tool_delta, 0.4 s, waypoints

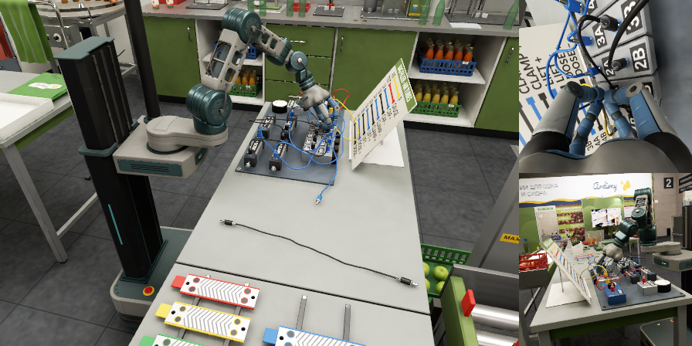R 257 662 1224, 48 81 -32, -8 41 91, 6, tips 0 -15 156, 10 0 153, 0 9 152, -21 0 157. Base. Camera 1584, 0 59 81, 100 1 0

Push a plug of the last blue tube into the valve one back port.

R501501502500500500494t500511494i490500494m500490494r522500489 B501500500
